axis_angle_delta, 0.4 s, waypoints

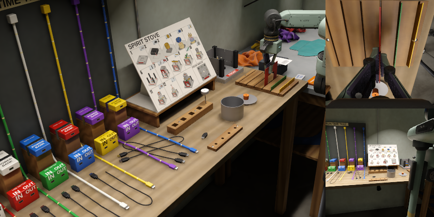R 589 -97 948, 0 0 -100, -98 -18 0, 1. Base. Camera -417 1284 1703, 70 -52 -49, -63 -78 -8

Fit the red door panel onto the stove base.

position: 12.4 3.3 9.1; rotation: 0.15 0.64 0.76 0.2; gripper: 0.0
base: 0.0 0.0 0.0
